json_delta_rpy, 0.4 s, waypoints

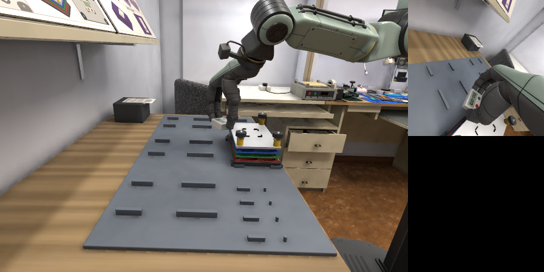R 611 111 102, 1 0 -100, 59 -81 0, 49, tips 19 21 149, 31 90 150, 8 90 150, -14 52 68. Base. Camera 569 716 281, 14 -92 -36, -99 -16 3

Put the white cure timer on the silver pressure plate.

{"arm": {"position": {"x": -50.6, "y": -10.6, "z": 1.8}, "rotation": {"roll": -0.3, "pitch": 0.4, "yaw": -17.4}, "grip": 0.30, "thumb": {"thumb_x": 1.2, "thumb_y": 11.9, "thumb_z": -2.2}, "index": {"index_x": -1.1, "index_y": -6.1, "index_z": -0.6}, "middle": {"middle_x": -0.2, "middle_y": -6.3, "middle_z": -1.4}, "ring": {"ring_x": 0.0, "ring_y": 0.0, "ring_z": -0.1}}, "base": {"forward": 0.1, "left": 0.0, "turn_left": 0.0}}
